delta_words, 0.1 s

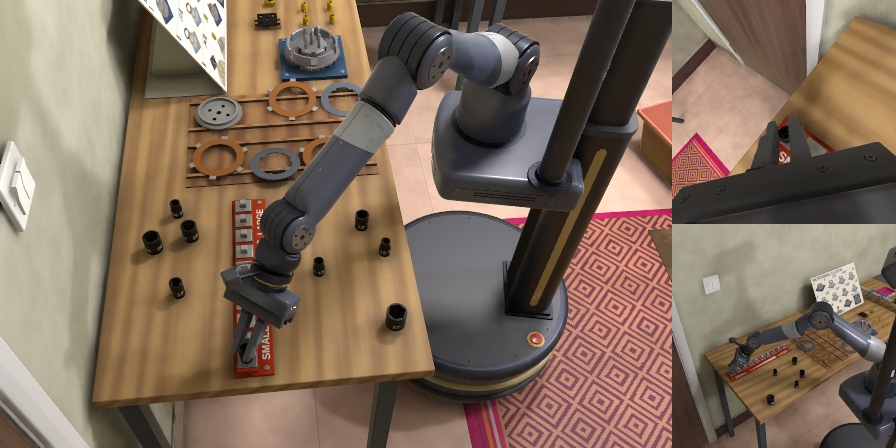R -141 983 512, -34 77 -54, -85 -1 52, 14. Base. Camera 1045, 1 79 62, 100 -1 0

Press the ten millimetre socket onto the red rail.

R right 3 down 24 away 3 tipaway 2 tipright 2 close 14 B500500500
